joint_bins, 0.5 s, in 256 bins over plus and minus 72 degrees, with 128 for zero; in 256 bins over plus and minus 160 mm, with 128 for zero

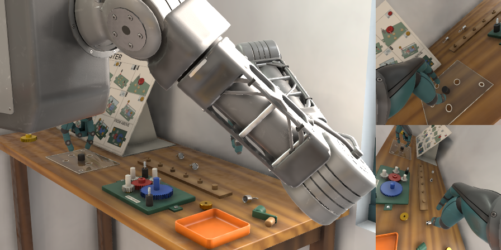R joints 22 42 -31 123 46 -76 9, 469 -142 943, 0 0 -100, 77 64 0, 11, tips 15 28 124, 15 66 125, 6 43 74, -10 40 66. L joints 77 75 -107 99 81 -25 0, 522 381 846, 0 0 -100, -89 45 0, 18, tips 15 -24 124, 15 -70 126, 7 -43 75, -10 -40 66. Torso joints 370. Base. Camera -546 -700 1278, 80 54 -24, 56 -83 -1

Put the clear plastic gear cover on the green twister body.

128 128 128 128 128 128 128 30 128 128 128 128 128 128 128 128 128 128 128 128 125 125 127 126 125 131 130 25 128 123 128 128 134 128 128 128 128 128 128 128 128 128 128 128
